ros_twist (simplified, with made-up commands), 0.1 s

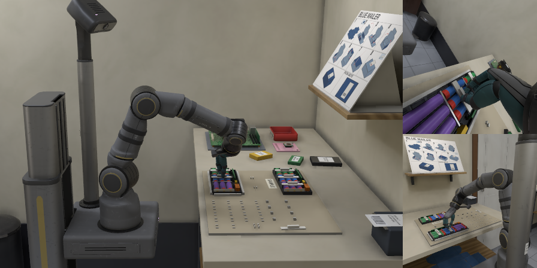R 402 151 44, 4 9 -100, -28 96 7, 2, tips 14 30 104, 17 46 104, 5 42 105. Base. Camera 264 -1561 668, 3 96 -27, 100 -3 1

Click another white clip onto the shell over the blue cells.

twist: {linear: {x: -0.004, y: 0.002, z: 0.005}, angular: {x: 0.00, y: 0.00, z: 0.00}}
gripper: {position: 0.001}
thumb: {thumb_x: -0.007, thumb_y: -0.057, thumb_z: 0.021}
index: {index_x: 0.002, index_y: 0.034, index_z: 0.009}
middle: {middle_x: 0.000, middle_y: 0.030, middle_z: 0.015}
cmd_vel: {linear: {x: 0.000, y: 0.000}, angular: {z: 0.00}}
